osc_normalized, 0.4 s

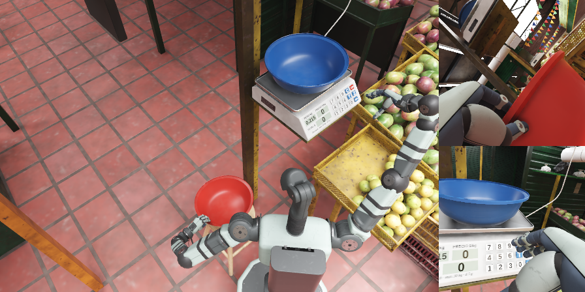R 428 -257 1365, 1 67 -74, 98 12 12, 81, tips 13 -10 103, 18 89 104, 3 90 105, -11 90 102. L 267 424 592, 62 -54 -56, -43 36 -83, 0, tips 15 -33 103, 18 -44 105, 5 -43 104, -10 -42 101. Camera -527 124 2349, 59 14 -79, 12 -99 -8

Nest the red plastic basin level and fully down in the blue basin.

[-0.001, 0.003, 0.023, 0.000, 0.000, 0.000, -1.00, 0.000, 0.000, 0.000, 0.000, 0.000, 0.000, 0.000, 0.000, 0.000, 0.000, 0.000, 0.000, -0.001, 0.001, 0.028, 0.000, 0.000, 0.000, 1.00, 0.000, 0.000, 0.000, 0.000, 0.000, 0.000, 0.000, 0.000, 0.000, 0.000, 0.000, 0.000]
